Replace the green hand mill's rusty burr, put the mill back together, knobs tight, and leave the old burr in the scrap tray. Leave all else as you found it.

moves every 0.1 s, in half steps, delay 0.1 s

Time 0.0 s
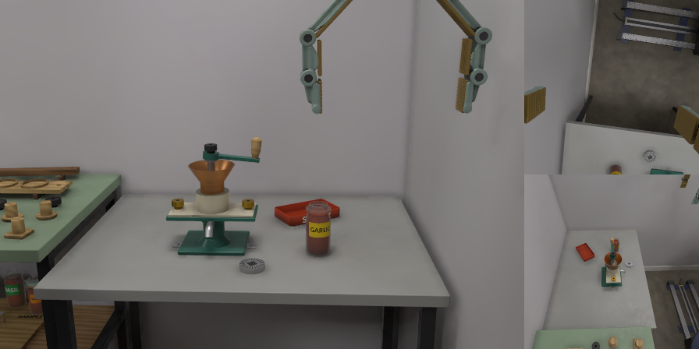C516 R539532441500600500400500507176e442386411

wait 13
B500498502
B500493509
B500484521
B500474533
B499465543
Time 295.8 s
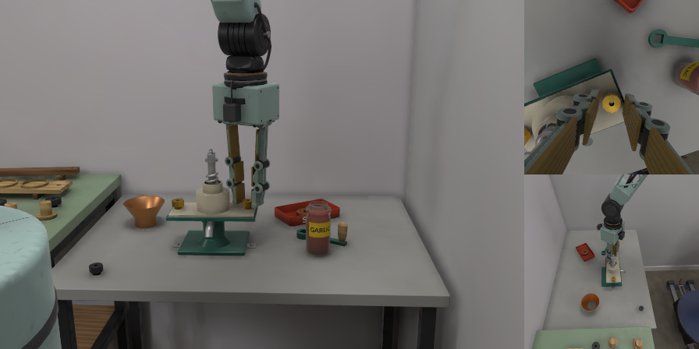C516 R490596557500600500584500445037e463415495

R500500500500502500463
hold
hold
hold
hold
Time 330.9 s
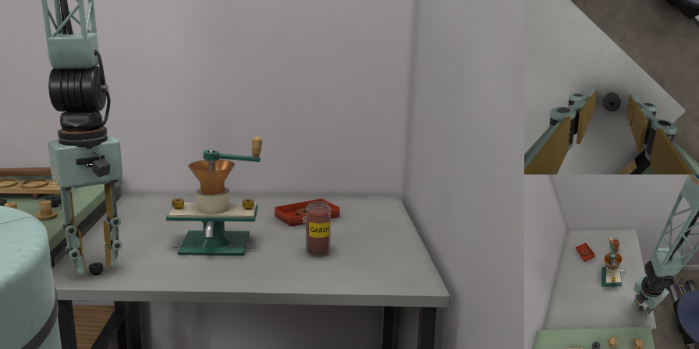C516 R413620525500600500413500450048e412418508

hold
R500500500
R500500500500500500460
R500502500500500500460
R500500500500500500460
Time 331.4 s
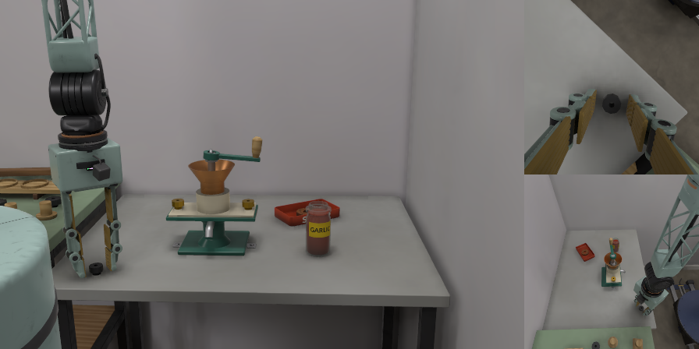C516 R413620525500600500413500450048e412419508

R500500500500500500460
R500500500500500500465
hold
hold
hold
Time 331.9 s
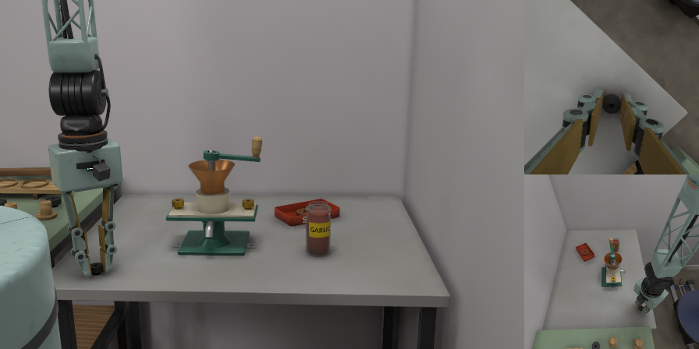C516 R413620525500600500413500450026e412419508

R500486500
R501468502500498500500
R504444502500490500500
R507430503500480500500
R512428504497472499500
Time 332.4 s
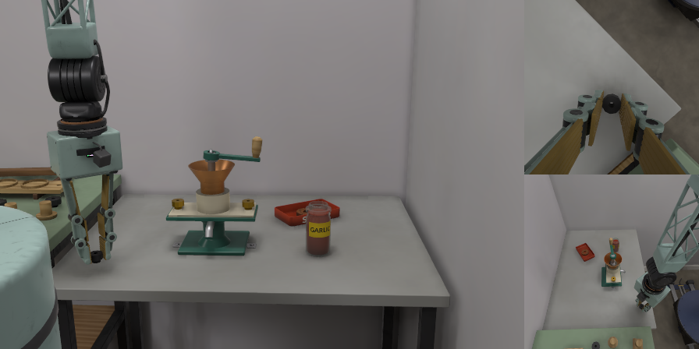C516 R413610525500600501418501443026e413409502

R514440507497468499500
R516452511497464499500
R518456513500462500500
R520458513500462500500
R523460514500464500500
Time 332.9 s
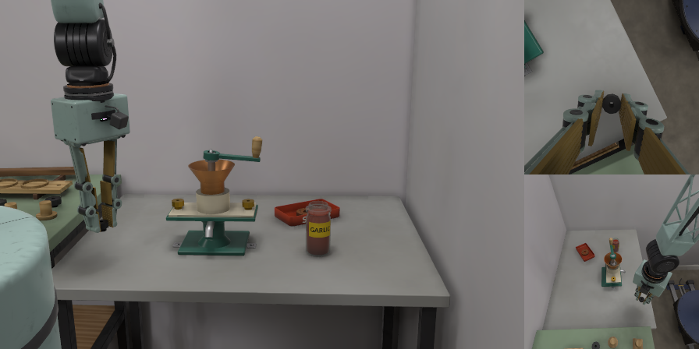C516 R418596528500600500441500419026e416398493

R526460514500464500500
R529462515499464498500
R530466517499464498500
R530468517499464498500
R533470519500464500500
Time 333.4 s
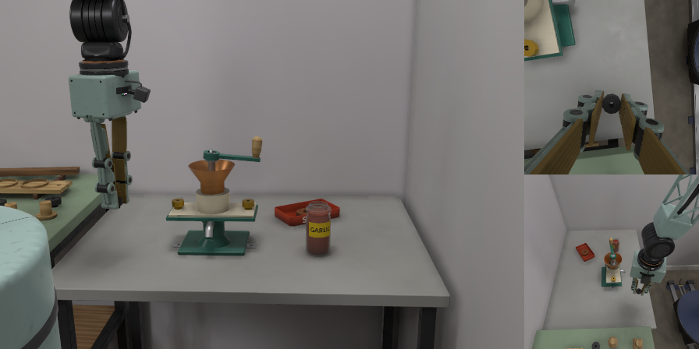C516 R425586532500600500472500404026e421392487

R535468521500464500500
R535472521500464500500
R535474521502464499500
R537476521502464499500
R536476520501464497500
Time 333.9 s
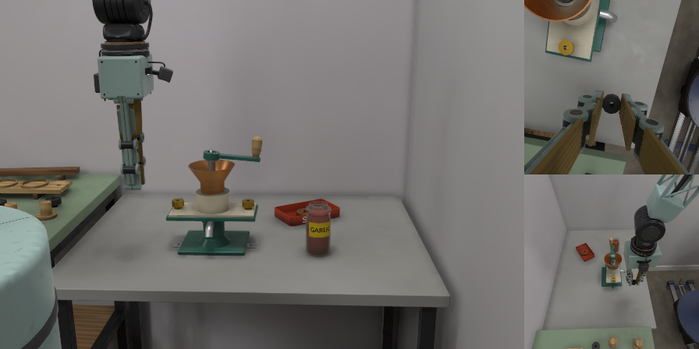C516 R435578538499600500506500400026e427389484

R537476521501464497500
R537476521499464498500
R538476523500464500500
R537478521500464500500
R537476521502464499500
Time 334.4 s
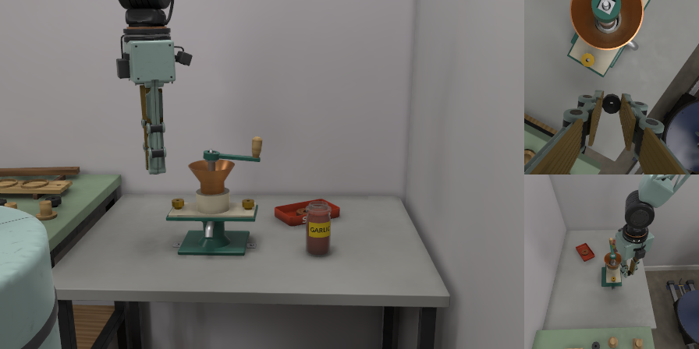C516 R445572544500600499540500408026e432388482

R537476521502464499500
R537476521502464499500
R537478521500464500500
R537478521499464498500
R540480522501464497500
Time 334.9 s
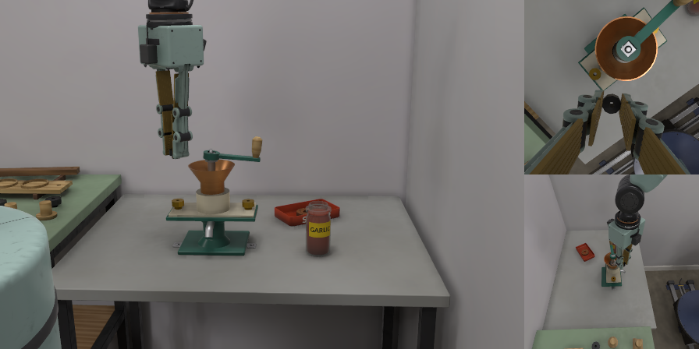C516 R455565550499600499568500427026e437387480

R541478524502462499500
R545478526502464499500
R550480530500470500500
R554484532502476499500
R540498522502486499500
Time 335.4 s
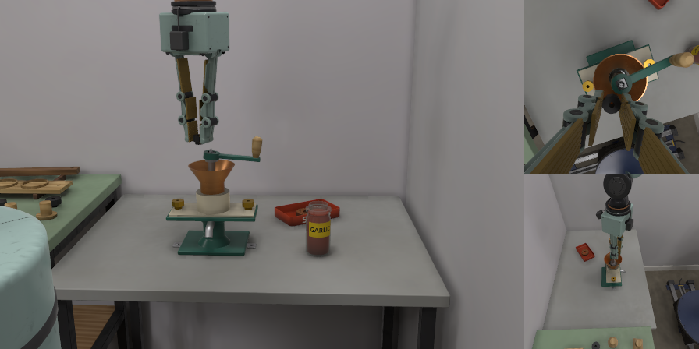C516 R467560557499600499587500451026e444389480

R521512510
R507514503
hold
hold
R500500500
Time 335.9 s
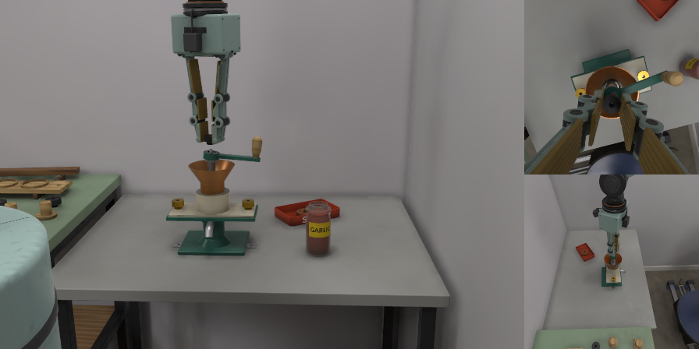C516 R470561559500600500588500453026e445391481

R500502500
R500510500
R500518500
R500520500
R500516500
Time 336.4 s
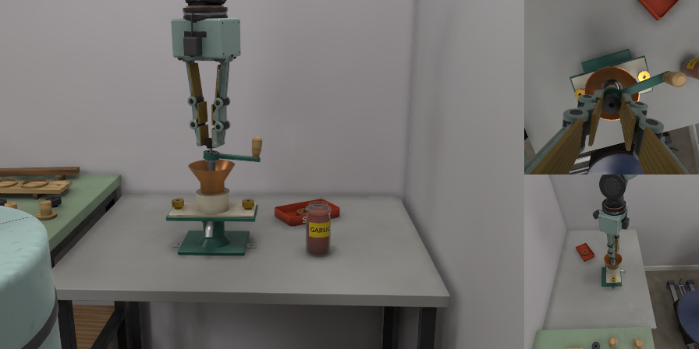C516 R470564559500600500588500453026e446392483

R500510500
R500506500
hold
hold
R500502500500534500500
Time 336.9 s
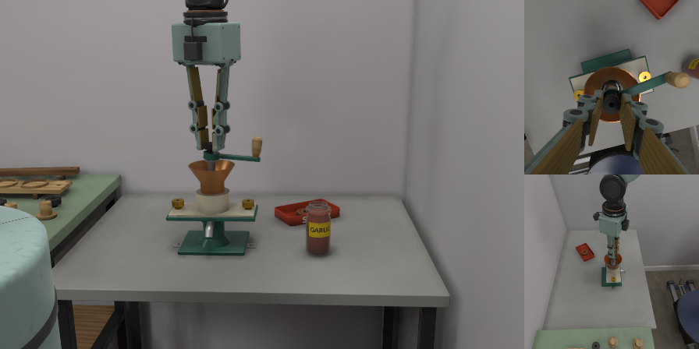C516 R470566559500600500588500453026e446393483

R500502500500570500500
R500502500500584500500
R500502500500584500500
R500502500500584500500
R500502500500584500500
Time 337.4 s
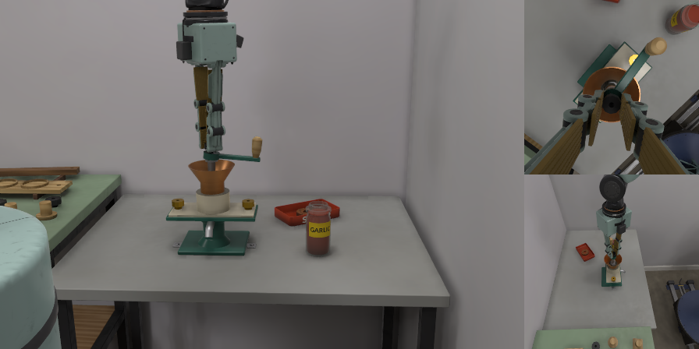C516 R470566559500600500527500404026e446393483

R500502500500582500500
R500502500500582500500
R500502500500582500500
R500502500500582500500
R500502500500584500500
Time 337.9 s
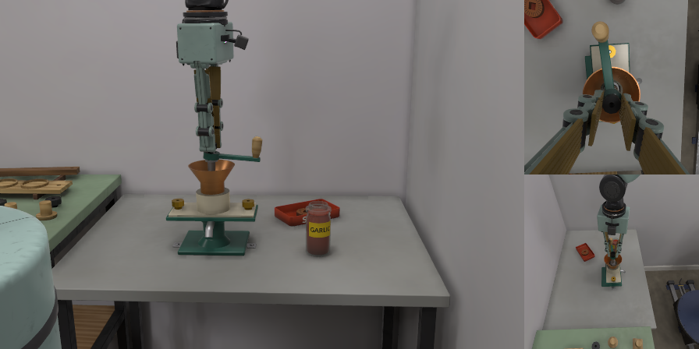C516 R470566559500600500459500409026e446393483

R500502500500584500500
R500502500500582500500
R500502500500582500500
R500502500500584500500
R500502500500584500500
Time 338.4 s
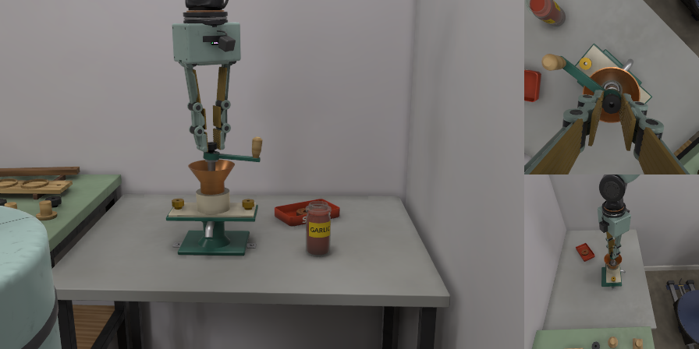C516 R470566559500600500406500465026e446393483

R500502500500582500500
R500502500502582499500
R500502500502584499500
R500502500500584500500
R500502500500582500500
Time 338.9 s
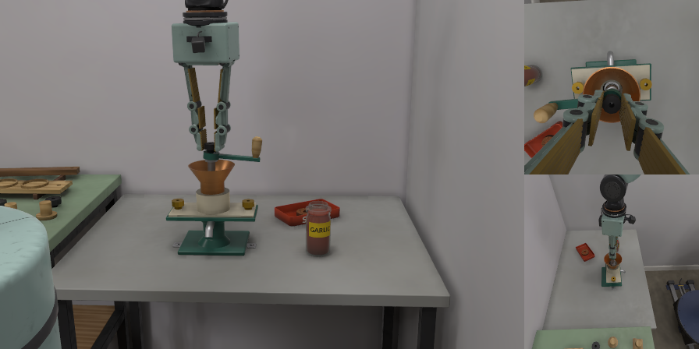C516 R470566559500600500409500541026e446393483

R500502500500582500500
R500502500500582500500
R500502500500584500500
R500502500500584500500
R500502500500582500500
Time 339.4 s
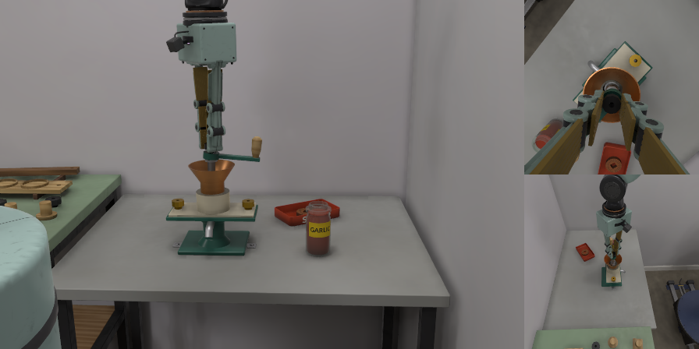C516 R470566559500600500464500593026e446393483

R500502500501582502500
R500502500500582500500
R500502500500584500500
R500502500502584499500
R500502500501584502500
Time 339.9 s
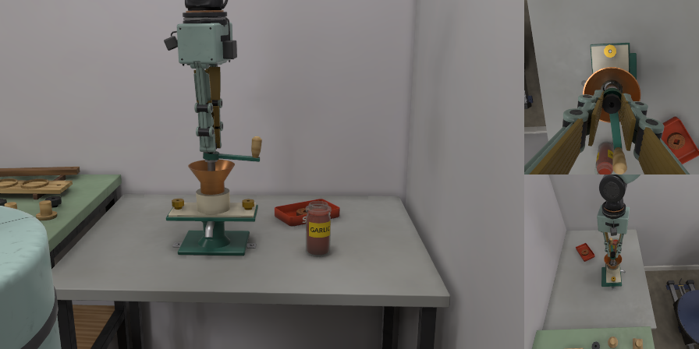C516 R470566559500600500548500588026e446393484

R500502500500584500500
R500502500502582499500
R500502500502582499500
R500502500502582499500
R500502500502584499500
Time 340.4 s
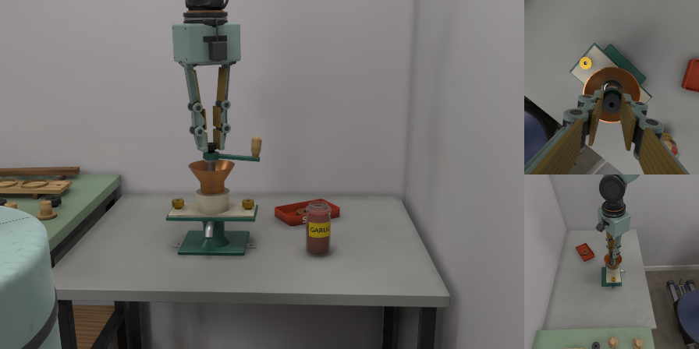C516 R470566559500600500593500537026e446393484

R500502500502584499500
R500502500502572499500
R500502500500540500500
R500502500500514500500
hold
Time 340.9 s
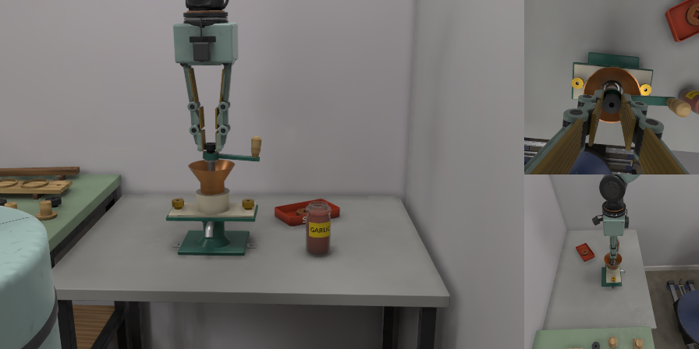C516 R470566559500600500599500487026e446393483

hold
R500502500500498500510
hold
hold
hold
R500500500500490500500
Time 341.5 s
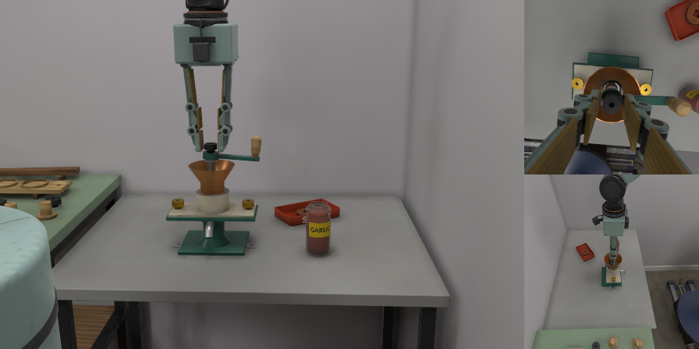C516 R470566559500600500599500487036e446393484

R500500500500458500500
R500500500500430500500
R500500500500418500500
R500500500500416500500
R500500500500416500500
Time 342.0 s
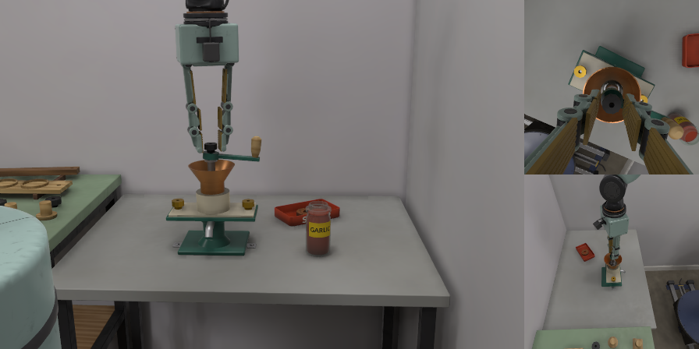C516 R470566558500600500592500538036e446393484

R500500500500418500500
R500500500500418500500
R500500500500418500500
R500498500500416500500
R500498500500416500500
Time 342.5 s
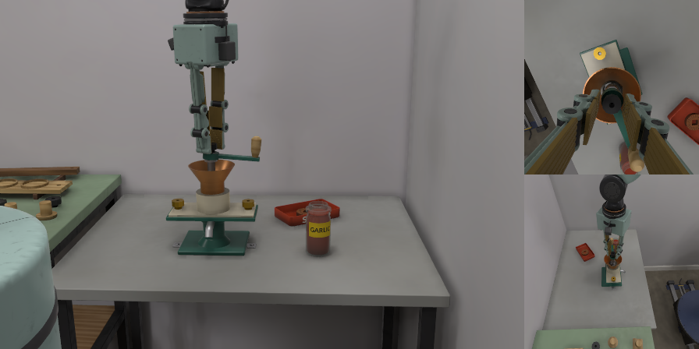C516 R470566558500600500538500592036e446393483

R500500500500418500500
R500502500500418500500
R500500500500418500500
R500500500500416500500
R500500500500416500500
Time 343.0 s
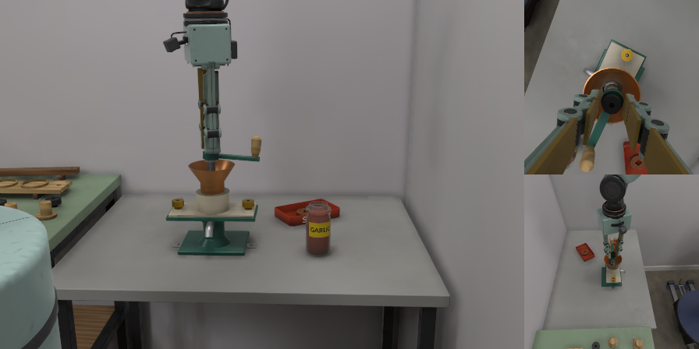C516 R470566558500600500462500593036e446393483

R500500500500418500500
R500500500500418500500
R500500500499418498500
R500500500499418498500
R500500500500416500500
